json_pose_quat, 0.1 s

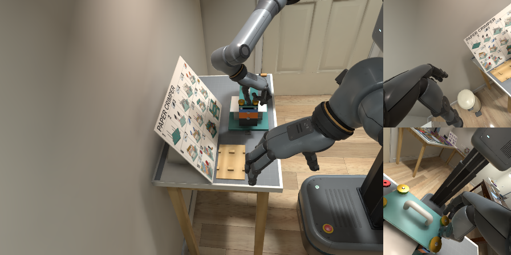R 497 -42 942, 0 0 -100, -100 1 0, 30, tips 16 23 124, 26 70 125, 6 70 125, -13 40 67. L 479 429 1157, 0 -1 -100, -100 -1 0, 96, tips 17 13 122, 29 -106 123, 6 -107 125, -18 -107 121. Base. Camera 564 774 1609, 17 -70 -69, -99 -10 -14
{"right": {"position": [0.497, -0.042, 0.942], "rotation": [0.001, 0.702, -0.712, -0.002], "gripper": 0.030, "thumb": [0.016, 0.023, 0.124], "index": [0.026, 0.070, 0.125], "middle": [0.006, 0.070, 0.125], "ring": [-0.013, 0.040, 0.067]}, "left": {"position": [0.479, 0.429, 1.157], "rotation": [0.003, 0.712, -0.703, 0.001], "gripper": 0.096, "thumb": [0.017, 0.013, 0.122], "index": [0.029, -0.106, 0.123], "middle": [0.006, -0.107, 0.125], "ring": [-0.018, -0.107, 0.121]}, "base": [0.000, 0.000, 0.000]}

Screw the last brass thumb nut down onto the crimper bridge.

{"right": {"position": [0.497, -0.044, 0.942], "rotation": [0.001, 0.703, -0.712, 0.003], "ring": [-0.013, 0.040, 0.066]}, "left": {"position": [0.479, 0.427, 1.158], "rotation": [0.002, 0.711, -0.703, 0.001]}}
